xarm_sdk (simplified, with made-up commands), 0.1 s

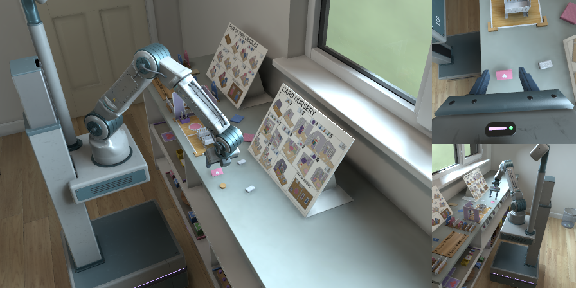R 389 -304 777, 3 58 -81, 100 -5 0, 60. Base. Camera -83 -1432 1710, 32 76 -57, 91 -42 -5
arm.set_servo_cartesian([389.0, -304.0, 777.4, -179.9, -35.4, 86.9])
arm.set_gripper_position(467)
base.move(0.0, 0.0, 0.0)

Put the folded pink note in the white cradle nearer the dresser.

arm.set_servo_cartesian([389.2, -306.2, 774.2, -179.6, -43.4, 86.9])
